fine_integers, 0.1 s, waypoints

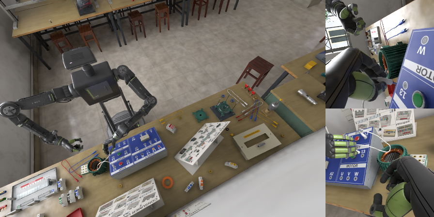R 356 -274 936, -1 85 -53, 100 0 -2, 12, tips 17 28 106, 17 66 107, 7 44 74, -10 40 66, -21 39 60. L 511 -107 939, 66 -44 -61, 58 82 3, 0, tips 14 -40 123, 21 -60 126, 4 -52 124, -13 -49 122, -28 -52 109. Base. Camera 950 166 2018, -48 19 -86, 43 90 -4
35638,-27409,93569,-16094,-15916,-8745,1215,1717,2804,10615,1733,6645,10743,654,4393,7415,-981,4038,6625,-2132,3944,5985,51141,-10729,93854,6992,21358,-2972,42,1395,-4033,12332,2140,-5995,12625,440,-5155,12438,-1251,-4929,12178,-2778,-5220,10937,0,0,0

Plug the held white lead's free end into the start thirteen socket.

35217,-28294,93157,-15451,-16303,-9305,1282,1721,2707,10673,1721,6635,10734,653,4399,7432,-984,4042,6602,-2136,3961,5857,51397,-10885,93269,7021,21265,-2881,0,1795,-5234,11932,2091,-4869,12197,440,-5055,12438,-1251,-4922,12179,-2786,-5307,10938,12,81,-6
